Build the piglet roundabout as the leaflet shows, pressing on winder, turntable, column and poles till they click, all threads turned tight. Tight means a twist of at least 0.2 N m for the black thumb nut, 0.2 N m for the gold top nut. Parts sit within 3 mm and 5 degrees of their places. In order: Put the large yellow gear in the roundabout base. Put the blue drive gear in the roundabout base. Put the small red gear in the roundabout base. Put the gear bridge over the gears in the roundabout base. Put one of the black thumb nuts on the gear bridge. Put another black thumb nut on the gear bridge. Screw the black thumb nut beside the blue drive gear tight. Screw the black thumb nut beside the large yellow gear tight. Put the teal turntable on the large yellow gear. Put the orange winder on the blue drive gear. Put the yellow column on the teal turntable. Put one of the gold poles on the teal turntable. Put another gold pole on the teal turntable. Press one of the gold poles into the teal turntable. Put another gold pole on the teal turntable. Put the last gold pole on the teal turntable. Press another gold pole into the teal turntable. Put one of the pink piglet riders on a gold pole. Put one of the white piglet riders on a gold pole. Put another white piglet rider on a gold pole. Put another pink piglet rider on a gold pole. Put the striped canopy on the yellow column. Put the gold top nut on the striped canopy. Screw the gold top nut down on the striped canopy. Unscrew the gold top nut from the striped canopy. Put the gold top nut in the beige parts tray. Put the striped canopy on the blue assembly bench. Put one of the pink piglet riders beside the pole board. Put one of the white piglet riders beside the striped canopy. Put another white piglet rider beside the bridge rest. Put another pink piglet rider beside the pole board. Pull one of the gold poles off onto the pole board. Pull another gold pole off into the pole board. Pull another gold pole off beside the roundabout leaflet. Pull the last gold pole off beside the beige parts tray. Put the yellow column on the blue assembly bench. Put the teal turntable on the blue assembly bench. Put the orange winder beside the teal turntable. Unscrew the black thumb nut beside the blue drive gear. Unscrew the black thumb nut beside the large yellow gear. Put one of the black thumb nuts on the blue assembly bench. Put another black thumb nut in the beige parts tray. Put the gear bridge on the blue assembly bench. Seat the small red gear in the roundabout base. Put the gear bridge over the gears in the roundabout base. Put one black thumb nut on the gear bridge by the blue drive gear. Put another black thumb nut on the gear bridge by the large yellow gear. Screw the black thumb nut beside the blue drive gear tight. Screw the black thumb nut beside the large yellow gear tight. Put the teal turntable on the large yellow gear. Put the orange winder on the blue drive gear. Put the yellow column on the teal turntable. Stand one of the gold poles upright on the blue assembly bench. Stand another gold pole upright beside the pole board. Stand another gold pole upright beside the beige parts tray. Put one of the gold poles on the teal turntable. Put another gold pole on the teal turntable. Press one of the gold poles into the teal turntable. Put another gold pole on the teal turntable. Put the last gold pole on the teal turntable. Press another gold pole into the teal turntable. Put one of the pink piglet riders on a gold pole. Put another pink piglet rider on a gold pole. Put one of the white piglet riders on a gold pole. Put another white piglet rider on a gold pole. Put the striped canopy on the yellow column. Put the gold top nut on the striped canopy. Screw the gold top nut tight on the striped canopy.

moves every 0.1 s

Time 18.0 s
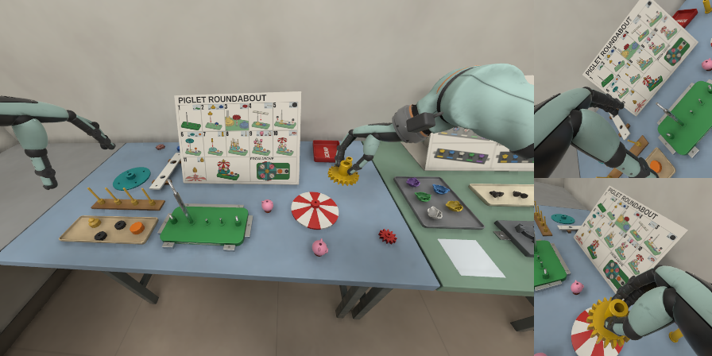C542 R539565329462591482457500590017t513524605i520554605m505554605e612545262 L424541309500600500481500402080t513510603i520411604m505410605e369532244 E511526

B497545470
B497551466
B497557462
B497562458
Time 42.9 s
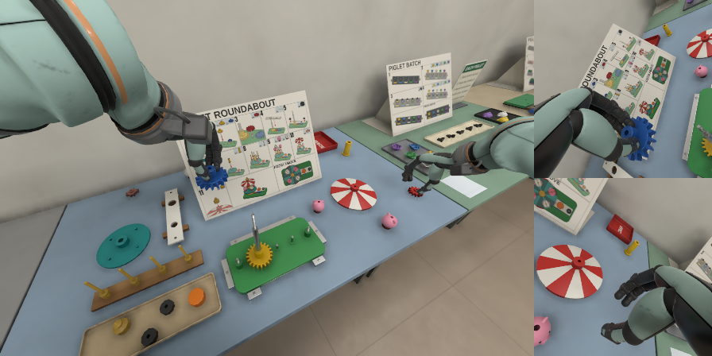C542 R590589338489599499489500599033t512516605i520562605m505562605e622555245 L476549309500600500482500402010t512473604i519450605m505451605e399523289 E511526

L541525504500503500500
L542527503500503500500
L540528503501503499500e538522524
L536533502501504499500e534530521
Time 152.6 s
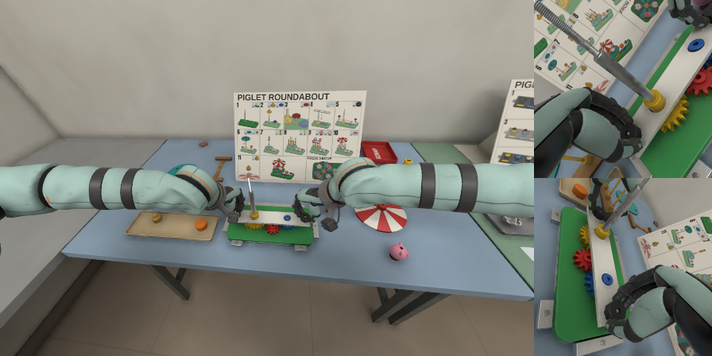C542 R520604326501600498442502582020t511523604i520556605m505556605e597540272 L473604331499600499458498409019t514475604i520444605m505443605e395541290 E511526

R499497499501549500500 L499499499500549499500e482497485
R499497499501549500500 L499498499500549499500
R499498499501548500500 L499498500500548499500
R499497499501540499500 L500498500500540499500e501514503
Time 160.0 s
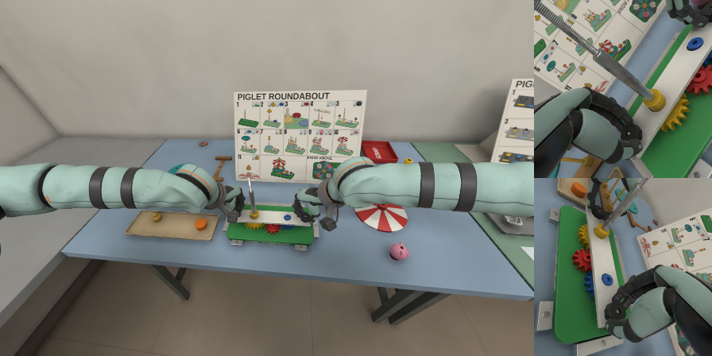C542 R520604326501600498444502583020t511523604i521555605m505555605e596540272 L473604331498600499457498410020t513477604i520444605m505444605e395541290 E511526

R500497499501551500500t503512497 L500499498499552499500t500488497i500506499m500509497
R500498499501550500500m500493498 L500499498500550499500
R500498499501549500500 L500498499500548499500
R500497498501537499500 L501498499500536499500
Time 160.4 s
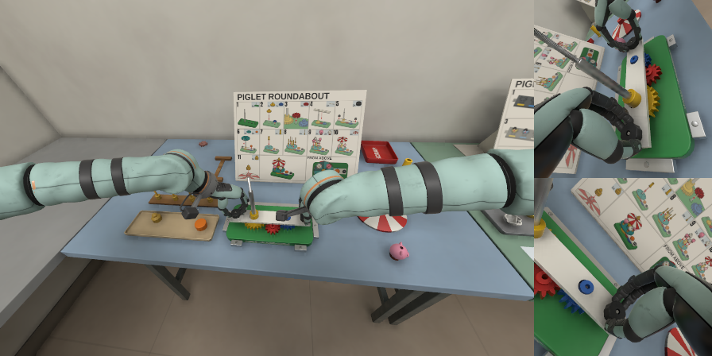C542 R520604326499600499513501599019t511523604i521554605m506555605e585534277 L473604331498600500408498462019t513477604i520444605m506444605e390542286 E511526

R500497498501517499500 L501498499500517498500e502511503
L501498498500505499500t500490497i499503499m500507498
Lt499491498m500506498
Lt499490497
Rt504513496 Lt500488497i499504499m500507498
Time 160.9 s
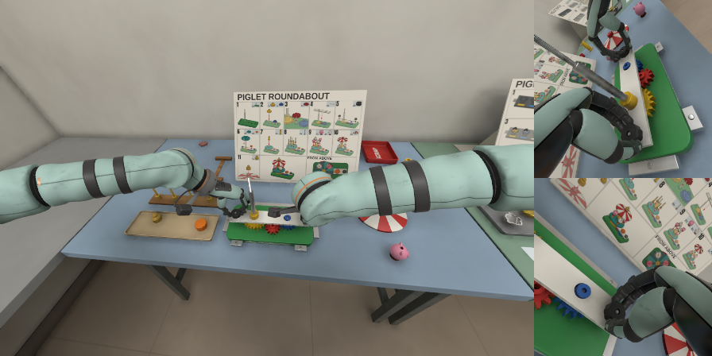C542 R520604326500600500522500598019t511523604i521555605m506555605e581533279 L473604331500600500405500470020t513477604i520445605m506445605e390544286 E511526

Lt500487497
R499496498 L501498498
Lm499508497
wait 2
R499497498500498500500t502506499i499496499m500496499 L501498498501497500500t500493499i500502500m500503499
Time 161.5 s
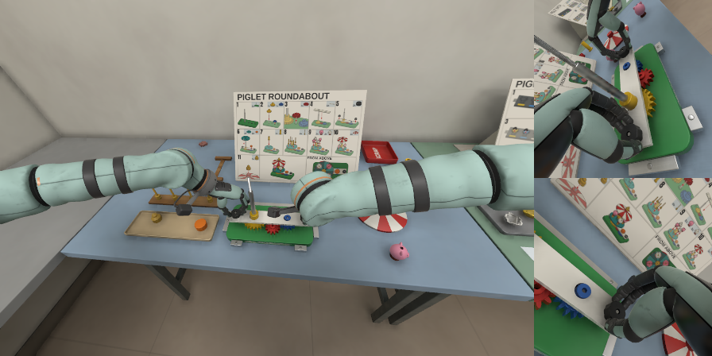C542 R520604326500600500522500598019t512523604i521555605m506555605e581533279 L473604331500600500405500470019t513477605i520445605m505445605e390544286 E511526

R499497498500492500500t500499500i500499500m500499500 L501498498500491500500t501500500i501500500m501500500
R499497498499476500500i500501500m500501500 L500499499500476501500t500501500i500499500m501499500
R500497498499460500500t500498500i500502500m500502500 L500499498500461501500t501501500i500498500m501498500
R501498498500452501500t500498500i500503500m500502499 L501498498500453500500t501502500i499498500m500498500
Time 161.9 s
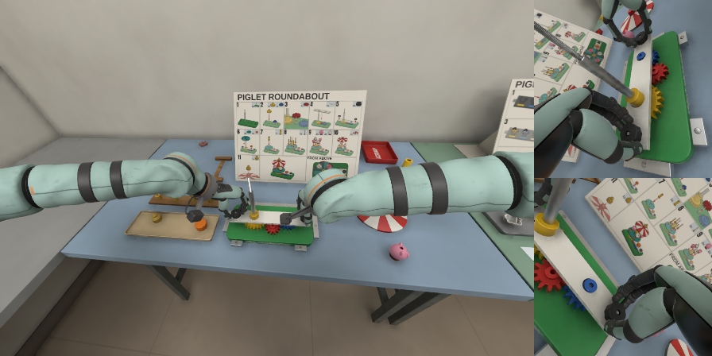C542 R519604326501600499487502599023t512521604i521556605m506558606e589536276 L473604331499600499421498439023t513479605i520443605m506443606e390542286 E511526

R501499498500449501500t500497500i500503500m500502499 L501498499501449500500t501503500i499497500m500498500
R501499499500449501500t500497500i500503500m500503499 L500498500501448500500t500504500i500497500m499498500
R501498500500451501500 L500498500501450500500i500498500m499498499
R501498501500451501500i500502500e503533501 L501498500501451501500
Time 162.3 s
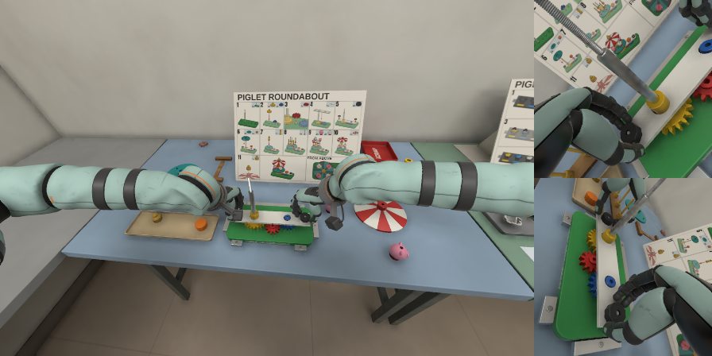C542 R520603326502600499422502563029t511519604i521560605m506561605e597542272 L473604331501600498485499401030t513482605i520440605m505440606e397542292 E511526

R501499500500449501500t501499500 L501498499501449501500m500499500
R501499498500461502500 L501498499501462502500
R499498498500483502500i499500500m500499500 L500497499501483502500m501500500
Ri499500500 Li500499500
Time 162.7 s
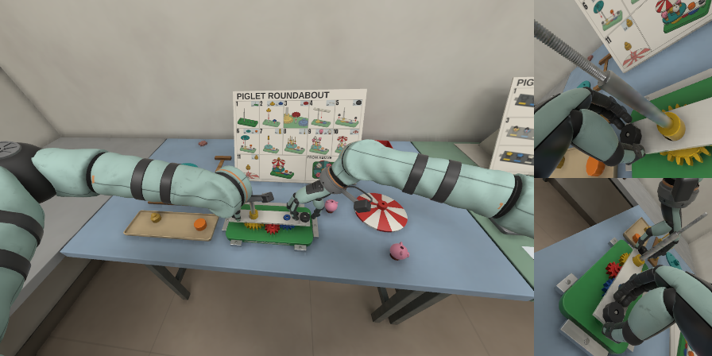C542 R519603325500600500401500514031t512518604i521561606m506562605e594552273 L473604330501600500538500407031t513483605i520440605m505439606e409539298 E511526

Lt500499500
hold
R501499499
hold
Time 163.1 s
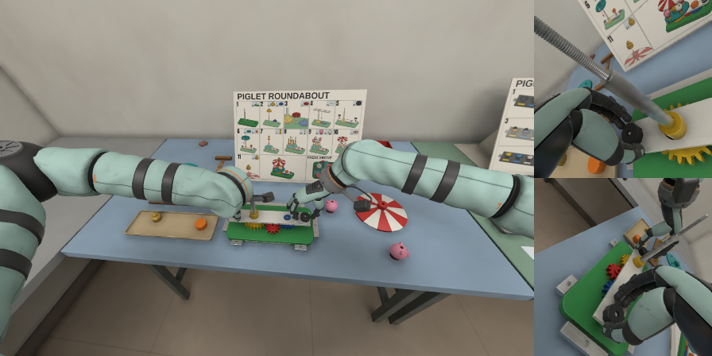C542 R519603325500600500401500514030t512518604i520561605m506561605e595553274 L473604331500600500538500408031t513482605i520439605m506439605e410539299 E511526

L501499499
L501499499
hold
hold
R501499500t500503500i500496500m500497500 L499498498t499496500i500503500m500504500
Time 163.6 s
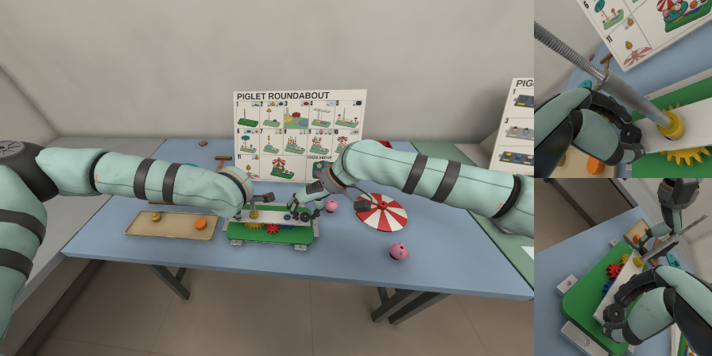C542 R519603325500600500401500514030t512518604i520561605m506561605e595553274 L473604331500600500538500408030t513482605i520439605m506439605e410539299 E511526

R501500500t500504500i500494500m500495500 Lt499494500i500505500m500505500
Li500505500m500505500
R500499499500503500500t500504500i500496500m500496500 L500499499500503500500t500495500i500505500m500505500
R500499499500523499500i500498499m500499499 L500499499500516500500t500499500i500501500m500501500
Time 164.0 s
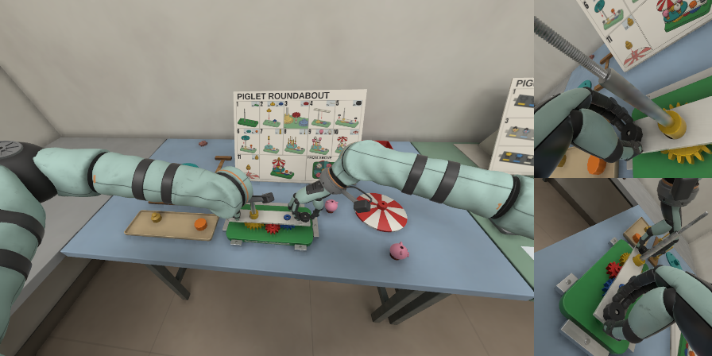C542 R520603326500600500401500516023t512521604i520556606m506556605e595553274 L473604331500600500536500407022t512478605i520443606m506443606e410539299 E511526

R501499499500543499500t501512497i499494498m500495498 L500499499500530500500t501489497i500504499m499505498
R500498498500550500500t503521493i498489496m499491496 L499499498500535500500t502480493i499509497m499509496
R500498498500550501500t503522492i498487496m499489496 L500498499500536500500t502475490i498513496m499512495
R499498499501550501500t503522492i498486496m499489496 L500498499500536500500e475501483
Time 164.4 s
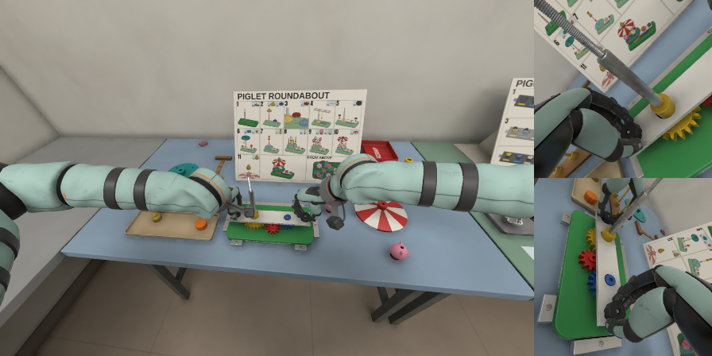C542 R520604326501600499435502576019t512524604i520555605m505555604e597541272 L473604330499600499488499401018t514475604i520443605m504445605e398543293 E511526

R499498499501553500500m500489496 L500498499500537499500i498514496m500512495
R500498499501554500500t504522492 L500498499500537499500t500477491
R500498499501553500500i498488496 L500498499500535500500
R500497499500536499500t504520493i498489496m500491496 L501498499500534500500
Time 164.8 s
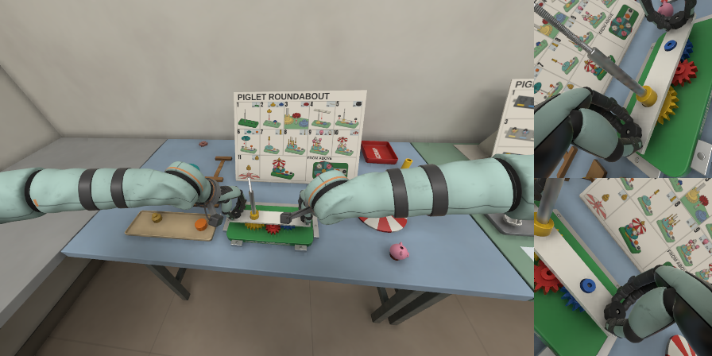C542 R520604326499600500510501600018t511523604i521554605m505555605e585536278 L473604331499600500438499422018t515475604i520443605m504445605e391542287 E511526

R500497499500514499500t504519494i498490497m500492497 L501498499499535500500
Rt504517495i498491497 L502498498500535500500t496477491
Rt505516495m500493497 L503498497501534499500
Rt505515496i498492498m500494498 L503497496500523499500t491478491i499515495m502509496
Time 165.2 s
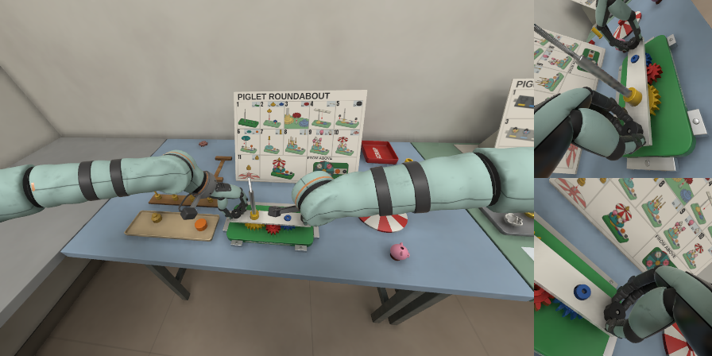C542 R520604326499600500522501598019t511523604i521554605m505555605e582534278 L473604331500600500407500462016t520474604i519443606m503447605e390543286 E511526

Rt504514496i498493498 L502497496500510500500
Rt504515496 Lt490478491
hold
Rt504513496i499493498m500495498 Lt489477491
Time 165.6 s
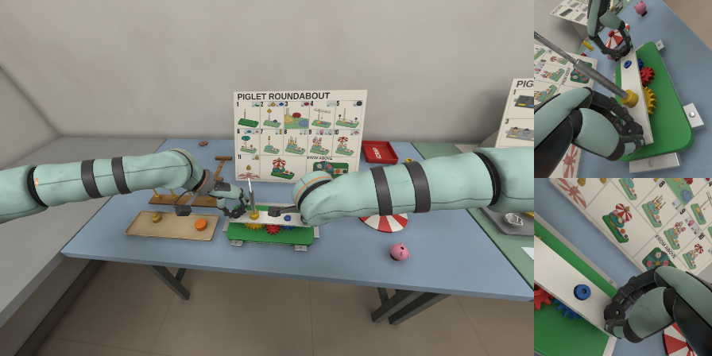C542 R520604326500600500522501598019t512522604i520554605m505555605e582534278 L473604331500600501405501470017t519475604i521444605m504447605e390544286 E511526

R500498498500497500500t502506499i500497499m500498499
R500498498500493500500t500499500i500501500m500501500 Lt488477490
R500498498500478500500t500499500m500501500e515507495
R500498498500460500500t500498500i500502500m500502500 L502498496
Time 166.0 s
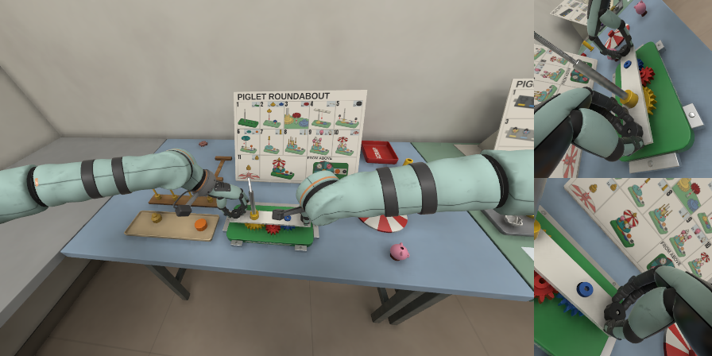C542 R520604326500600499506501600023t512521604i520555605m505556605e586535277 L473604331500600501405501470017t516475604i521444605m504446605e390544286 E511526

R501498498500450500500t500498500i500502500m500502500
R502499498500447501500t500496500i500504500m500504500
R502499498500448501500t500496500
R501498499500451501500t500498500i500504500m500502500 Lt491477490
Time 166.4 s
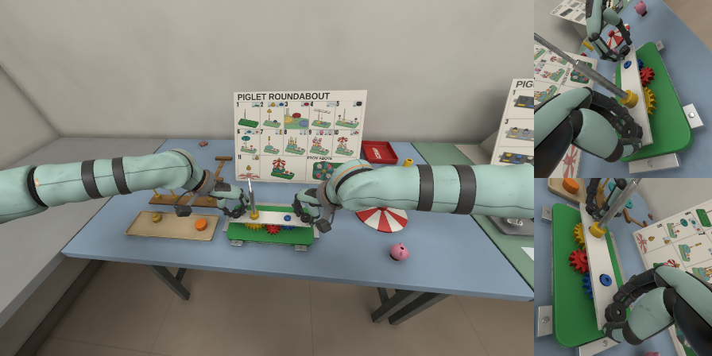C542 R520604325502600499434502575029t512517604i520558605m505560605e597541272 L473604331500600501405501469018t514475604i521444605m504446605e390544286 E511526

R501498500500452501500
R501498500500449501500
R500498498500461502500t501501500
R499498497500482503500
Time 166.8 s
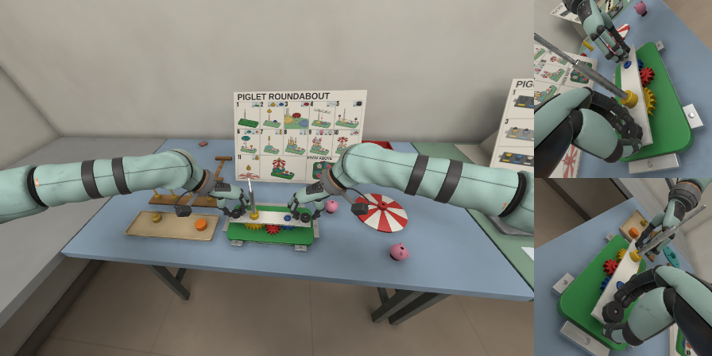C542 R520604326501600500401501517031t512517604i520561605m505560605e595551274 L473604331500600501405501469018t514476604i521444605m504446605e390544286 E511526

hold
Rm500501500
hold
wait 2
R502499499500500499500
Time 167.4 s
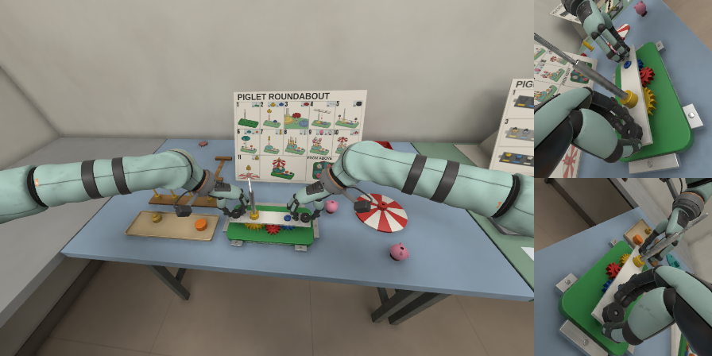C542 R520604326500600500401500513031t513518604i520561605m505561605e595552274 L473604331500600501405501469018t514476604i521444605m504446605e390544286 E511526

hold
R502499498
hold
hold
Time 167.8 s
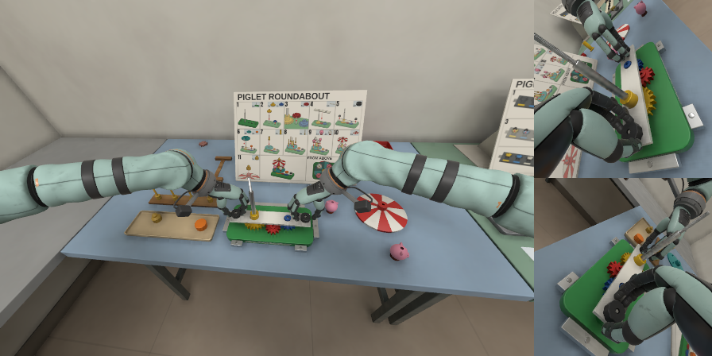C542 R520604326501600500401501513031t513518604i520561605m505561605e595552274 L473604331500600501405501469018t514476604i521444605m504446605e390544286 E511526

R500498498500500501500t500503500i500496500m500497500
R500497497t500505500i500494500m500495500
hold
R501498498500503500500t500501500i500494500m500495500
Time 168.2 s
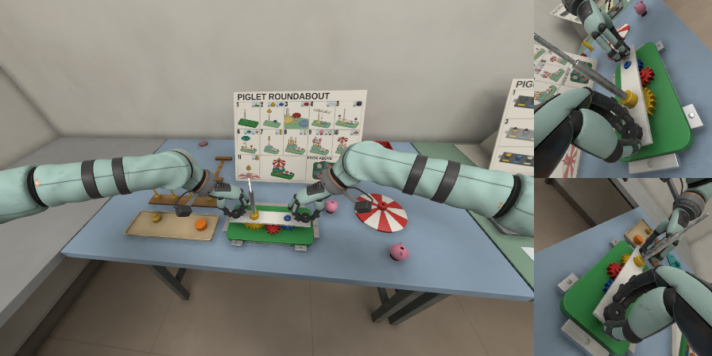C542 R520604325500600500401500513024t512520604i520556606m505557605e595552274 L473604331500600501405501470018t513476604i521444605m504446605e390544286 E511526

R500498499500516500500t500499500i500494500m500495500
R500498499500531500500i500498500m500495500
R501498498501537500500t501510498i499496499m500497499
R502498498501538500500t502519495i498492497m500493496
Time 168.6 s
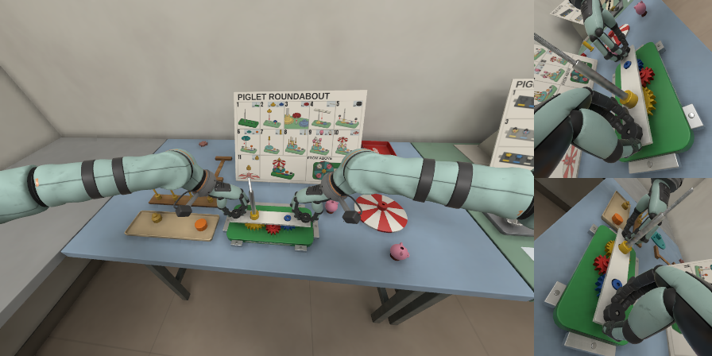C542 R520604326500600500413500550022t512520604i520553606m505555606e598545272 L473604331500600501405501470018t513475604i521444605m504446605e390544286 E511526

R502498498500538500500t503526491i498488495m499489494
R501498498500538500500t503523492
R500498498500537500500t503523492i497486495m499487495
R501497498501535500500m500487495
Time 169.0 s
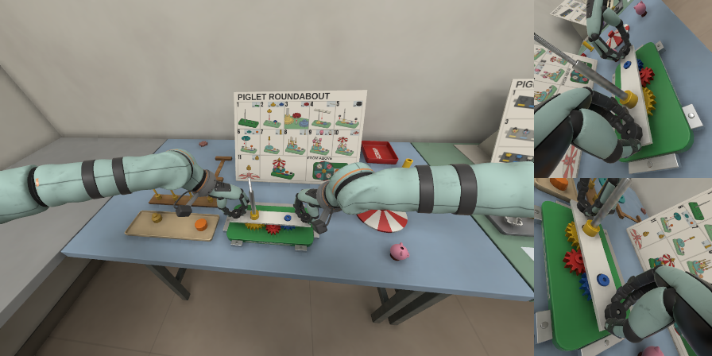C542 R520604325500600500454500589018t512523604i521553605m504555605e595537273 L473604331500600501405501470018t512475604i521444605m504445605e390544286 E511526

R501497498501534500500
R501498499500534500500i498486495e475491511
R501498498500535500500
R501497498500533500500t503520493i498488496m500489495
